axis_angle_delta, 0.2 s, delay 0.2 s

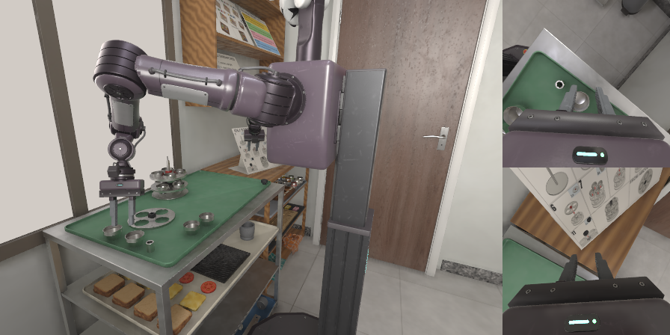R 495 -518 170, 28 -41 -87, -82 -57 0, 34. L 476 340 106, -17 25 -95, 82 57 0, 36. Base. Camera -169 769 464, 45 -85 -27, -88 -47 1

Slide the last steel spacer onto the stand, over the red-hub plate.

right position: 0.0 0.0 0.0
left position: -4.6 -3.0 -1.9; rotation: 0.34 0.15 -0.93 25.8
base: 0.0 0.0 0.0
